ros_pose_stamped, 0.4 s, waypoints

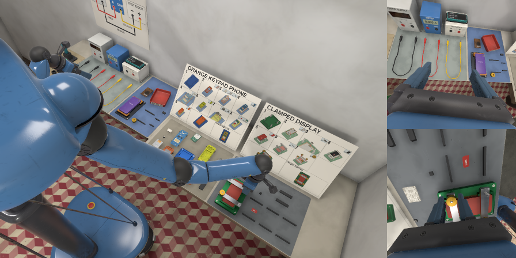R 459 -629 856, 0 0 -100, -100 2 0, 32. L 452 329 1029, 64 -7 -77, -11 -99 0, 94. Base. Camera -91 -599 1879, 54 27 -80, 54 -84 8
right_pose: {position: {x: 0.4592, y: -0.6286, z: 0.8564}, orientation: {x: 0.701, y: -0.713, z: 0.001, w: 0.000}}
right_gripper: {position: 0.0318}
left_pose: {position: {x: 0.4519, y: 0.3286, z: 1.0287}, orientation: {x: 0.938, y: -0.051, z: 0.342, w: 0.020}}
left_gripper: {position: 0.0940}
base: {forward: 0.0000, left: 0.0000, turn_left: 0.000}

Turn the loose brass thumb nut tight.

right_pose: {position: {x: 0.4592, y: -0.6285, z: 0.8564}, orientation: {x: 0.861, y: -0.509, z: 0.001, w: 0.001}}
right_gripper: {position: 0.0118}
left_pose: {position: {x: 0.4519, y: 0.3288, z: 1.0286}, orientation: {x: 0.938, y: -0.051, z: 0.342, w: 0.020}}
base: {forward: 0.0000, left: 0.0001, turn_left: 0.000}
